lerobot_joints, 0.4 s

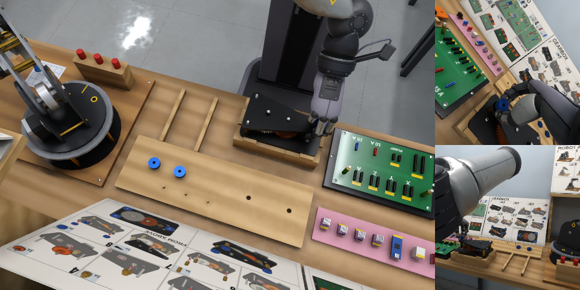R joints 111 13 59 111 -120 -63 107, 463 76 101, 0 1 -100, 100 6 0, 19, tips 12 23 104, 20 55 105, 6 54 105, -9 36 46. Torso joints 728. Base. Camera 809 -19 661, -39 -14 -91, -31 95 -2
{"j1.pos": 110.8, "j2.pos": 12.6, "j3.pos": 58.9, "j4.pos": 110.7, "j5.pos": -120.4, "j6.pos": -63.2, "j7.pos": 106.9, "grip.pos": 23, "thumb_x.pos": 11.9, "thumb_y.pos": 23.2, "thumb_z.pos": 104.0, "index_x.pos": 19.8, "index_y.pos": 55.0, "index_z.pos": 105.0, "middle_x.pos": 5.5, "middle_y.pos": 54.2, "middle_z.pos": 104.9, "ring_x.pos": -8.5, "ring_y.pos": 35.8, "ring_z.pos": 46.4, "t1.pos": 727.9, "forward.pos": 0.0, "left.pos": 0.0, "turn_left.pos": 0.0}

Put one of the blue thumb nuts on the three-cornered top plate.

{"j1.pos": 108.4, "j2.pos": 6.6, "j3.pos": 61.8, "j4.pos": 105.5, "j5.pos": -113.8, "j6.pos": -77.2, "j7.pos": 121.3, "grip.pos": 30, "thumb_x.pos": 12.9, "thumb_y.pos": 20.1, "thumb_z.pos": 104.2, "index_x.pos": 20.1, "index_y.pos": 58.6, "index_z.pos": 105.0, "middle_x.pos": 5.6, "middle_y.pos": 57.8, "middle_z.pos": 105.0, "ring_x.pos": -8.5, "ring_y.pos": 35.9, "ring_z.pos": 46.3, "t1.pos": 727.9, "forward.pos": 0.1, "left.pos": 0.0, "turn_left.pos": 0.0}
